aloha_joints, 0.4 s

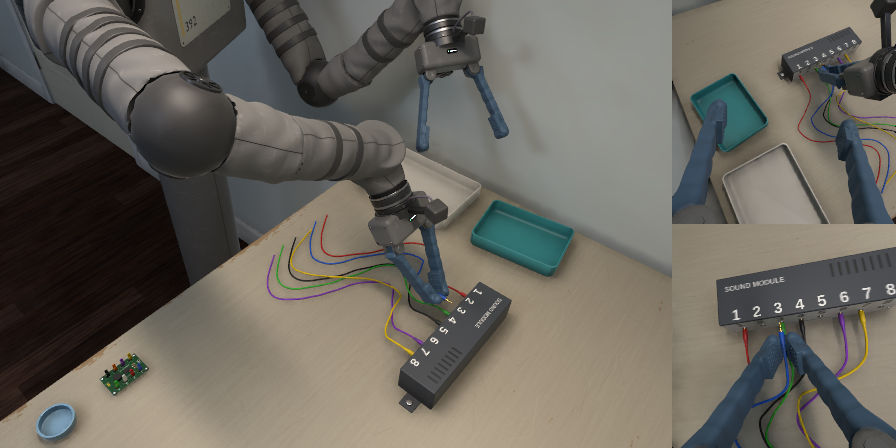R joints 93 38 -124 107 -158 78 90, 599 -246 49, 52 -22 -83, -39 -92 0, 4. L joints 33 -13 -12 106 154 132 -80, 584 -39 210, 38 -56 -73, -86 -52 -5, 124. Camera 625 -815 718, -23 69 -69, 95 32 0
[0.577, -0.228, -0.203, 1.847, 2.687, 2.311, -1.399, 1.00, 1.621, 0.662, -2.168, 1.860, -2.754, 1.354, 1.565, 0.03]

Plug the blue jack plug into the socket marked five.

[0.577, -0.228, -0.204, 1.847, 2.686, 2.311, -1.398, 1.00, 1.628, 0.774, -2.220, 1.919, -2.806, 1.301, 1.578, 0.00]
